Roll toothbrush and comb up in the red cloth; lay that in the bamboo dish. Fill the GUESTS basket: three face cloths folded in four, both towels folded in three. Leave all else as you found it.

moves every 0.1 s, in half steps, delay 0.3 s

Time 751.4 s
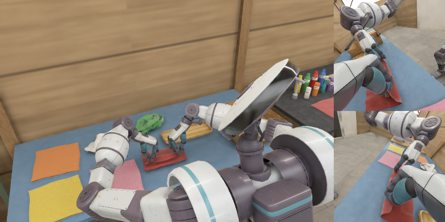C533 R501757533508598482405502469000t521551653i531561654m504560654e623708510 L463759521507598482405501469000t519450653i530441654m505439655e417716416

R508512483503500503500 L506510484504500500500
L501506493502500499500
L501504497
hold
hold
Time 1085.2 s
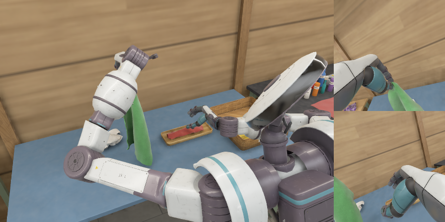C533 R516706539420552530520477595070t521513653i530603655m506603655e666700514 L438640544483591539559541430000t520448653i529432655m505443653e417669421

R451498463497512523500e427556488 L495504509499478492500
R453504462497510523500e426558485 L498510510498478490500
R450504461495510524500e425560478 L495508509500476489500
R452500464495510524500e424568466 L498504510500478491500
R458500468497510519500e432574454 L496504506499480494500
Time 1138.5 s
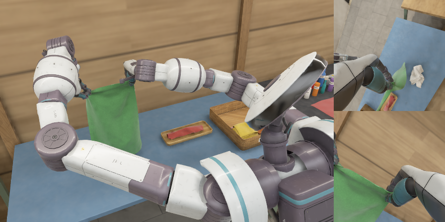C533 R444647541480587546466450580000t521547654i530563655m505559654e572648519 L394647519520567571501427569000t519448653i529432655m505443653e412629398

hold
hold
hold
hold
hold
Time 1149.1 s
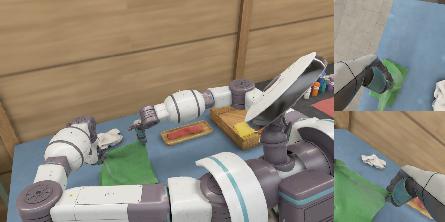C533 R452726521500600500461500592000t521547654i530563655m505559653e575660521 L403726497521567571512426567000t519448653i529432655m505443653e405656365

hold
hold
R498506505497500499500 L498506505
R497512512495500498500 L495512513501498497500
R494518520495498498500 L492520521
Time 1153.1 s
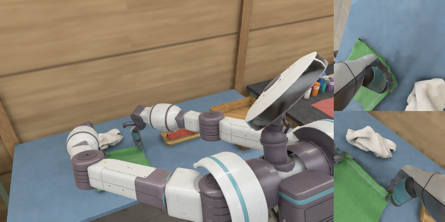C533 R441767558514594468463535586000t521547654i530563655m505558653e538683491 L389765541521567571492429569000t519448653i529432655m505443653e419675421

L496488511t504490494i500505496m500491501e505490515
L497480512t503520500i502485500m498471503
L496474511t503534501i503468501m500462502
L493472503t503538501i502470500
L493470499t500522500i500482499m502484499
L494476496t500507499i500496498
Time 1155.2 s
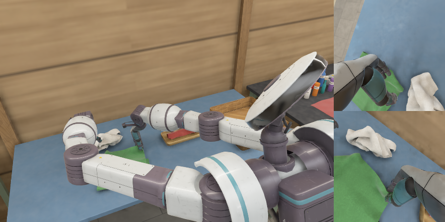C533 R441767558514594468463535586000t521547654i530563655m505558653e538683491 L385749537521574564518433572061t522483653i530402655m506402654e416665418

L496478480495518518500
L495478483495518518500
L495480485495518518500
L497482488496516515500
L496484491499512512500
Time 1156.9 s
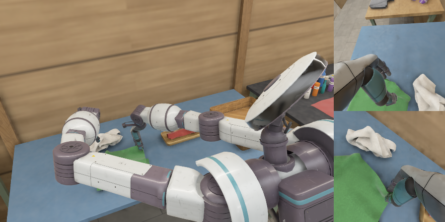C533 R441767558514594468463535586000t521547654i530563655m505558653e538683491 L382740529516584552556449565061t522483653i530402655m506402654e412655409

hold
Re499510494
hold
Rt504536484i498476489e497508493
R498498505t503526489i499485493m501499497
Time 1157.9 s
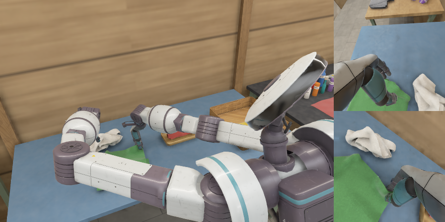C533 R440766559513594468463535586000t522548653i532565655m506563653e535684488 L382740529516584552556449565061t522483653i530402655m506402654e412655409

Ri500501500m500504500e498502501
Re501502502
Rt500501500e498500501
R500500500e498500501
hold
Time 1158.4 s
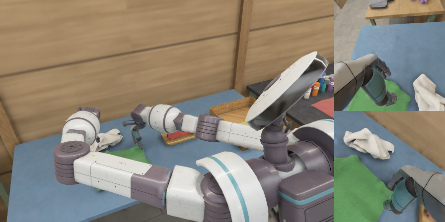C533 R440766560513594469464534587037t521529653i530587654m506586654e535683487 L382740529516584552556449565061t522483653i530402655m506402654e412655409

hold
hold
hold
hold
R498496505503500501500e505504507 L501498497500506504500
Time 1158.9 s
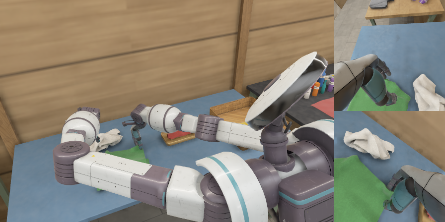C533 R440765560513594469464534587036t521530653i530586655m506586654e535683487 L382740529516584552556449565061t522483653i530402655m506402654e412655409

R496490511505500502500e511506510 L499496494500512511500
R493486514505498502500e506498504 L500494491500518515500
R492482517508500503500e498490501 L500494491496522517500e495486485
R492478517511500504500e518502521 L500496489495524518500
R495474513511500504500e543516538 L499492494497526519500
R502482504508500503500e550522544 L501500493495528518500
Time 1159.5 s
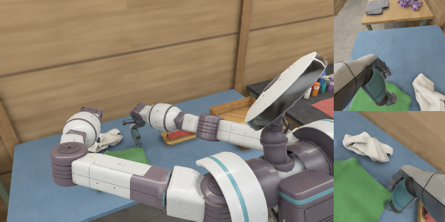C533 R439763563512595472463530588036t521530653i530586655m506586654e535683489 L382739527514586550567455559061t522483653i530402655m506402654e411654406

R501480497506502504500e550516544 L503498497492528517500
R500474496506502504500e543506538 L500494496494526516500
R501474493508502503500e535500530 L499496494494526516500
R501470493508502503500e531492526 L500496496494528516500
R500472491506504504500e526488524 L501496497494528516500
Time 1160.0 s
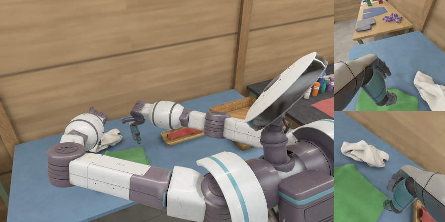C533 R438757565508598481463521590036t521530653i530586655m506586654e545686497 L382738525511590541586471541061t522483653i530402655m506402654e410651403

R503478492505504502500e522488521 L500498496494528516500
R503482492505504502500e519488518 L501498497496528515500
R502484490505504502500e518488516 L501498497495530513500
R503490488e515488515 L503500497495530513500
R502494486503502501500e514494511 L505502496495530513500
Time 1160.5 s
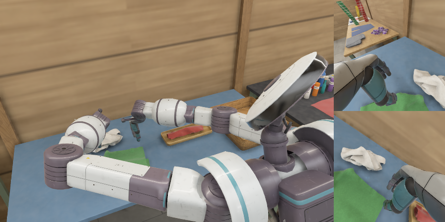C533 R439750563505599488465513593036t521530653i530586655m506586654e554684505 L381737524507594533598487518061t522483653i530402655m506402654e409649400

R502492484505504502500 L505502496494530511500
R505494481505504502500 L505502498493528510500
R507498477505504502500 L507504497493530510500
R507496475 L510504498493530510500e497496484
R506496473503504501500 L510504498493530510500e499492492
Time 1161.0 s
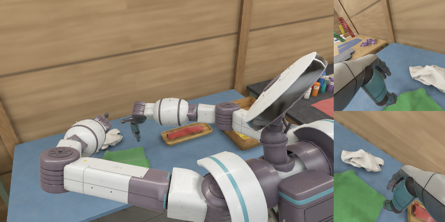C533 R439747559503600493468507594036t521530653i530586655m506586654e558682508 L382737522504597526599499489061t522483653i530402655m506402654e408649395

R506496473504504500500 L510506498492530508500
R505498472504504500500 L510510498492530508500
R503496472 L512510497492530508500
R504498470503502501500 L512510497492532506500
R505498472503504501500 L510510498493532505500
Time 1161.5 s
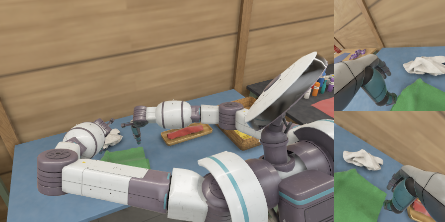C533 R441746552501600498471503596036t521530653i530586655m506586654e563683511 L385739521501598517592506461061t522483653i530402655m506402654e408648392

R506500473e503498503 L513510499493532505500e499494492
R505500476500502500500e502496504 L513510499495532504500
R503500477500502500500 L512510501496532502500
R503504477499502498500 L513516499495532502500e498512490
R501506478499502498500 L513514501496532502500e497520488
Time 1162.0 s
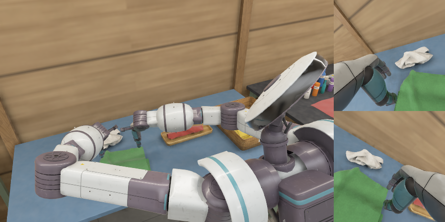C533 R442746545500600500474500597036t521530653i530586655m506586654e565684512 L388742521499599510576507435061t522483653i530402655m506402654e407648389

R500510476 L513518501496532502500
R500512476500502500500 L513522501496532502500
R502514479 L516522502496532500500
R502516479500502500500 L516522502496532500500
R502516479 L516522502496528500500
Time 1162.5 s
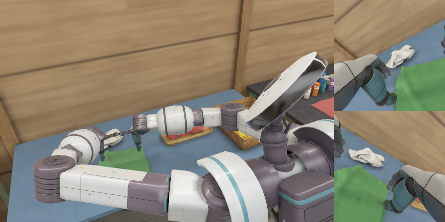C533 R443747538500600500475500597036t521530653i530586655m506586654e566685512 L392746521499600505552505415061t522483653i530402655m506402654e407650387

R501514482 L514522502496526500500
R501510488499502498500 L512516501497520499500
R500508491 L507510501499514498500e501498508
L504506500
L503500501500502500500
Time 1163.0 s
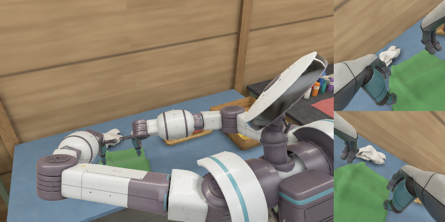C533 R443751533500600500477500597036t521530653i530586655m506586654e566688511 L396752521499600501527501404061t522483653i530402655m506402654e407651390

hold
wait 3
L499502498
hold
hold
hold
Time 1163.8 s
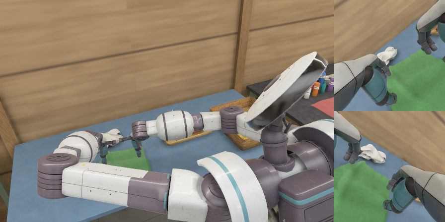C533 R443752532501600500478500597036t521530653i530586655m506586654e565689510 L397753521500600501522501403061t522483653i530402655m506402654e407651391

R499510498t500496500i500504500m500503500 L502512499
R499524494t500493500i500507500m500507500 L503524497e499520498
R500538491501500502500t500490500i500510500m500510500 L505536496497500499500e499532498
R500542489t500491500i500509500m500509500 L505540496
R499534492e498512495 L505534498
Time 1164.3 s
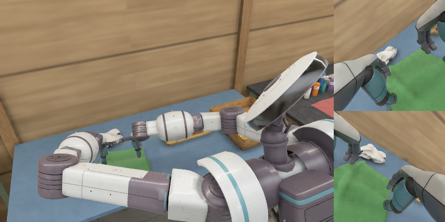C533 R443753532501600500478500597039t521528653i530588655m506588654e565689510 L397755521500600501522501402061t522483653i530402655m506402654e407651391

R500522496 L506520499
R501508497 L504510498
R501504497
hold
hold
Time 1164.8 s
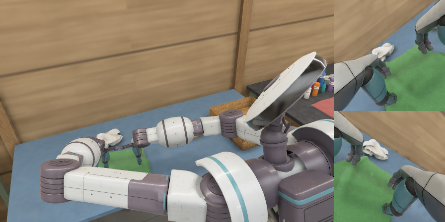C533 R443762530500600500478500597059t521518653i530598655m506598654e565693509 L399763520500600500522499403061t522483653i530402655m506402654e407657392

hold
hold
hold
L501498502
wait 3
R500508500 L500508500
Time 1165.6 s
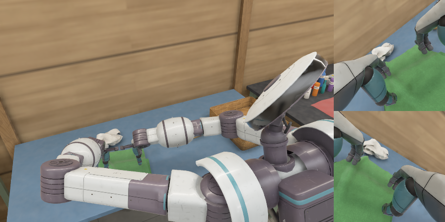C533 R443762530500600500478500597060t521518653i530598655m506598654e565694509 L399763520500600500522500403061t522483653i530402655m506402654e407657392

R500518500 L502518499502500499500
R499528498 L501528497503500501500
R499532498503500501500 L501532497503500501500
R499526498 L502528499504500500500
R500518500 L500518500
L500508500
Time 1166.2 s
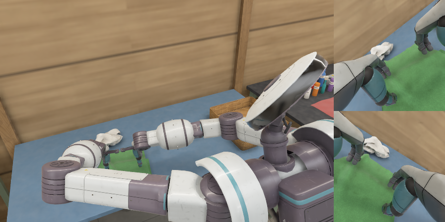C533 R443766530500600500478500597060t521518653i530598655m506598654e564696508 L399768520500600501522501403061t522483653i530402655m506402654e407659392

hold
L500500500
R500500500502500499500
Lt500499500
R499502498
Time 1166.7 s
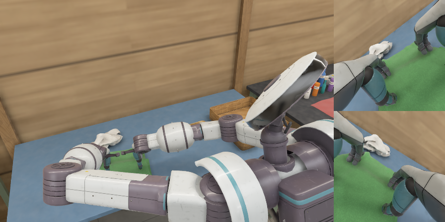C533 R443770530499600501478499597060t521518653i530598655m506598654e564698507 L399771520500600503522502403061t521483653i530402655m506402654e408661393

R500504500 L500504500
R500506500 L500508500
R500506500 L500510500t500500501
L500510500
R500504500 L500510500
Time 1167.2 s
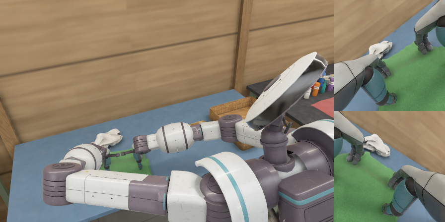C533 R443770530500600502478498597060t521518653i530598655m506598654e564698506 L399772520500600502522502403060t521482653i530402655m506402654e408661393

R500506500
R499506503
R499506503t500499500 L498512501
hold
Lt501500500
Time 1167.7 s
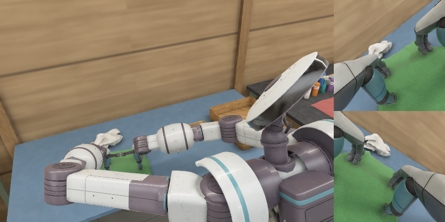C533 R443771529500600502478498597059t521518653i530598655m506598654e564699506 L399772520500600502522502403060t521482654i530402655m506402654e408662393

hold
Rt500499500 Lt501499499m500499500
Rt500501500i500498500m500499500 Lt501498500i500502500m500501500
R499506503t500505500i500495500m500495500 L497510499t501495500i500505500m500505500
Li500505500
R498508501i500495500m500495500 Lt500495500i500505500m500505500
Rt500504500i500495500m500496500 Lt500495500i500506500m500505500
Rt500504500i500495500m500496500 Lm500505500
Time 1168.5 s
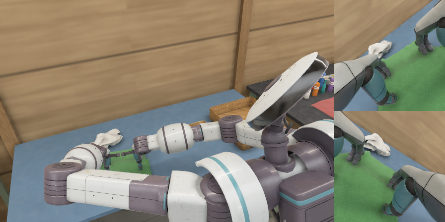C533 R443771529500600502478498597056t521519653i530595655m506596654e564699506 L399772520500600502522502403057t521482653i530405655m506405654e408662394

R500508504t501504500i500495500m500496500 L498512501t500495500i500506500m500505500
Rt501505500i500495500m500496500 Lt500494500i500506500m500505500
Rt501505500i500495500m500496500 Li500506500m500505500
Rt501505500i500495500m500496500 Lt501494500i500506500m500505500
R500510504t500505500i500494500m500496501 L498510501t501498500i500506500m500505500
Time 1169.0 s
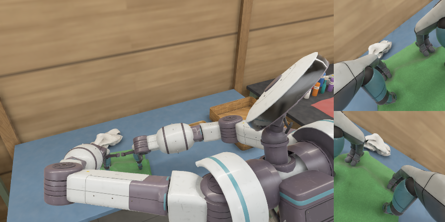C533 R443771529500600502477498597047t521522653i530588655m506589654e564699506 L399772520500600502522502403048t521480653i530412655m506412654e408662394

Rt500506500i500494500m500496501 Li500506500m500505500
Ri500494500m500496500 Li500506500m500505500
Rt501506500i500494500m500495500 L496512502i500507500m500505500
R499508503t501507500i500494500m500495500 Li500507499m500505500
Ri500494500m500495500 L498512501i500507499m500505500
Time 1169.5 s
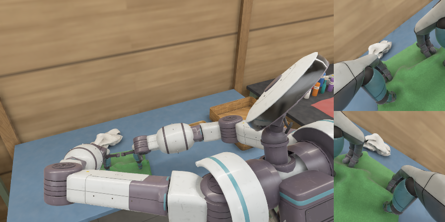C533 R443771529500600501477499597036t521526653i530581655m506583655e564699506 L399772520500600502522502403038t521478654i530421655m506420654e408662393

Rt500507500i500493500m500495500 Li500507500m500505500
R500510504t500507500i500493500m500495500 Li500505500m500505500
Rt500508499i500493499m500495500 Li500506500m500505500
Rt501504499i500492499m500495500 Li500507500m500505500
Ri500492499m500495500 Lm500505500
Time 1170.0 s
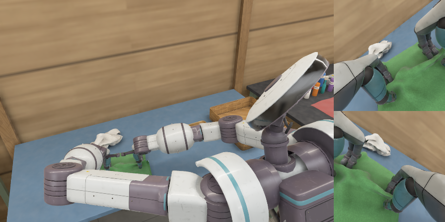C533 R443771529500600502477498597022t521531654i530572655m506576655e564699506 L399772520500600502522502403030t521479654i530430655m506427654e408662394

R502508504m499495500 Li500506499m500505500
Ri499493499m499495500 Lm500505500
Rm500495500 Lm500505500
Rm500495500 Lt501486498i499505498m500502499
Rm500494500 Lt502473495i499512495m500505497
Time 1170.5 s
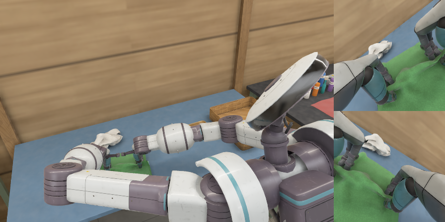C533 R443771529500600502477498597013t521533653i530565655m506568655e564699506 L399772520500600502522502403022t521479654i530438655m506435655e408662394

Rt501510498i500494498m500498499 Lt503461490i498519491m500508495
R499510503t502523494i499486494m501495496 Lt503464489i499519490m501509495
Rt504535488i499479490m501491494 Lt503466489m501509495
Rt504537487i498477489 Lt503466489m501509496
Rm501490495 L498512501t503466489
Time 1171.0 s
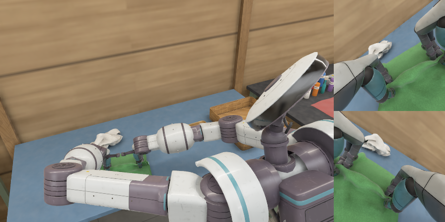C533 R443771529500600502478498597009t521533653i530561654m506563655e564699506 L399772520500600502522502403006t522468653i530443653m506440652e408662394

Lt503466489m500509496
Rt504536487m501490495 Lt503465488
Rt504536487
Rm500489495
hold
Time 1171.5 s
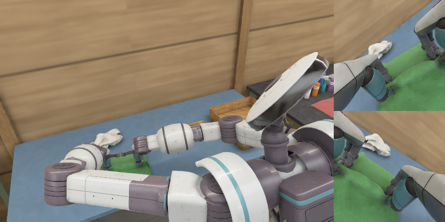C533 R443771529500600502477498597004t521537653i530560654m507562654e564699506 L399772520500600502522502403004t522466653i529441653m505442653e408662393

Rt504536487
hold
R501504502 L496508500
R502494504t504537486m502489494 L496498500
R500482504497500499500 L496484500498500501500i499521490
R499466503 L496468500
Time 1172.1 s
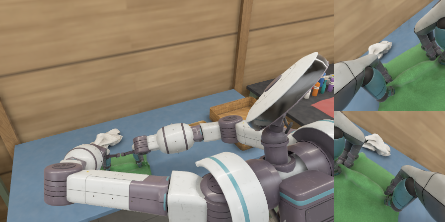C533 R443771529500600502477498597003t521537653i531560654m505561654e564699506 L399772520500600502522502403003t522465653i529441654m505443652e408662393

R500456500 L498456501497500499500t503466488
R502452499498500501500e503474512 L499454498t503465488
R503452501 L499452498498500501500
R501450502 L500452500e498476490
R501454502499500498500 L500454500
